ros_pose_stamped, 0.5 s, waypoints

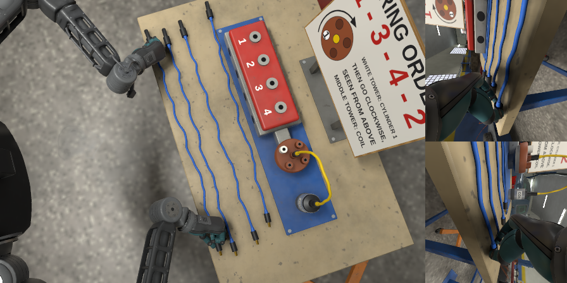R 511 -369 863, 0 -78 -62, 100 -1 1, 4, tips 15 33 124, 17 60 125, 7 44 64, -10 43 57. L 509 315 865, 2 77 -64, -100 3 0, 6, tips 16 -32 124, 15 -62 125, 7 -44 64, -10 -42 57. Base. Camera 541 -216 1956, 5 14 -99, 95 -32 0
right_pose: {position: {x: 0.5105, y: -0.3690, z: 0.8632}, orientation: {x: 0.642, y: 0.632, z: -0.306, w: 0.308}}
right_gripper: {position: 0.0037}
right_thumb: {thumb_x: 0.0151, thumb_y: 0.0334, thumb_z: 0.1239}
right_index: {index_x: 0.0167, index_y: 0.0597, index_z: 0.1251}
right_middle: {middle_x: 0.0065, middle_y: 0.0444, middle_z: 0.0638}
right_ring: {ring_x: -0.0103, ring_y: 0.0426, ring_z: 0.0566}
left_pose: {position: {x: 0.5090, y: 0.3153, z: 0.8654}, orientation: {x: -0.633, y: 0.649, z: 0.294, w: 0.304}}
left_gripper: {position: 0.0063}
left_thumb: {thumb_x: 0.0159, thumb_y: -0.0315, thumb_z: 0.1239}
left_index: {index_x: 0.0153, index_y: -0.0617, index_z: 0.1253}
left_middle: {middle_x: 0.0069, middle_y: -0.0439, middle_z: 0.0636}
left_ring: {ring_x: -0.0099, ring_y: -0.0415, ring_z: 0.0567}
base: {forward: 0.0000, left: 0.0000, turn_left: 0.000}

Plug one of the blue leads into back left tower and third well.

right_pose: {position: {x: 0.5149, y: -0.3618, z: 0.9201}, orientation: {x: 0.681, y: 0.644, z: -0.244, w: 0.249}}
right_gripper: {position: 0.0000}
right_thumb: {thumb_x: 0.0182, thumb_y: 0.0599, thumb_z: 0.1131}
right_index: {index_x: 0.0206, index_y: 0.0350, index_z: 0.1141}
right_middle: {middle_x: 0.0065, middle_y: 0.0444, middle_z: 0.0633}
right_ring: {ring_x: -0.0102, ring_y: 0.0419, ring_z: 0.0571}
left_pose: {position: {x: 0.5120, y: 0.3045, z: 0.9216}, orientation: {x: -0.688, y: 0.643, z: 0.228, w: 0.249}}
left_gripper: {position: 0.0000}
left_thumb: {thumb_x: 0.0184, thumb_y: -0.0584, thumb_z: 0.1129}
left_index: {index_x: 0.0203, index_y: -0.0358, index_z: 0.1143}
left_middle: {middle_x: 0.0069, middle_y: -0.0448, middle_z: 0.0626}
left_ring: {ring_x: -0.0099, ring_y: -0.0425, ring_z: 0.0557}
